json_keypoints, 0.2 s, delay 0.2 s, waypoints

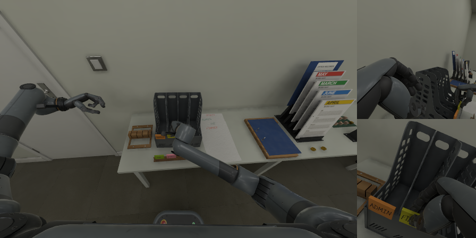R 539 45 156, 6 29 -96, 100 0 6, 1, tips 16 38 123, 24 55 125, 6 56 124, -14 42 57. L 569 407 331, -16 -80 -57, -81 44 -39, 22, tips 16 -27 123, 25 -66 124, 6 -66 125, -13 -40 66. Base. Head 1 48. Camera 129 1 742, 67 1 -74, 1 -100 0
{"right": {"points": [531.8, 10.7, 270.8, 528.6, 45.2, 155.4, 549.1, 45.2, 156.7], "thumb": [16.2, 38.2, 123.1], "index": [24.2, 55.0, 124.8], "middle": [5.6, 55.5, 124.0], "ring": [-13.5, 42.5, 56.6]}, "left": {"points": [588.2, 503.2, 399.7, 552.3, 415.8, 322.8, 586.4, 397.5, 339.1], "thumb": [16.4, -27.4, 123.4], "index": [25.2, -65.9, 124.5], "middle": [5.6, -66.0, 124.7], "ring": [-13.1, -39.9, 66.4]}, "base": [0.0, 0.0, 0.000], "head": [0.010, 0.836]}

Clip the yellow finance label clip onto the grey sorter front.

{"right": {"points": [531.2, -0.9, 256.5, 527.4, 42.6, 144.3, 547.3, 42.8, 145.5], "thumb": [22.1, 68.2, 108.1], "index": [23.2, 37.0, 115.9], "middle": [5.6, 43.5, 118.0], "ring": [-13.5, 43.2, 55.9]}, "left": {"points": [588.3, 502.8, 399.9, 552.1, 415.6, 322.8, 586.9, 396.9, 339.5], "thumb": [16.5, -27.3, 123.4], "index": [25.0, -65.9, 124.5], "middle": [5.6, -66.3, 124.9], "ring": [-13.3, -39.9, 66.5]}, "base": [-0.2, 0.0, 0.000]}
